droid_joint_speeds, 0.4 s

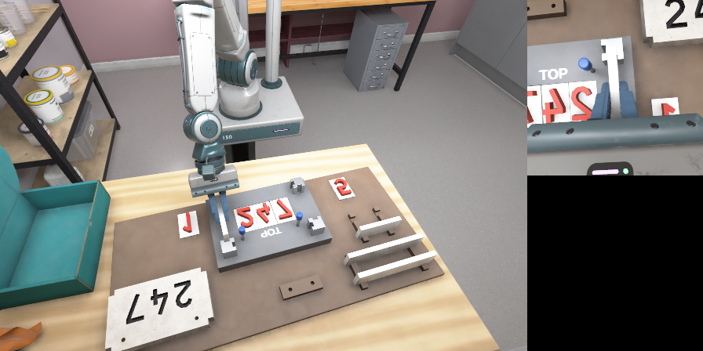R joints 31 23 15 124 48 9 110, 557 -118 104, 51 5 -86, 8 -100 -1, 11. Torso joints 528. Base. Camera 953 -95 702, -64 13 -76, 20 98 0

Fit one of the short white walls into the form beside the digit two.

[0.11, 0.07, 0.13, 0.01, 0.06, -0.09, -0.09, 1.00, 0.000, 0.000, 0.000, 0.000]
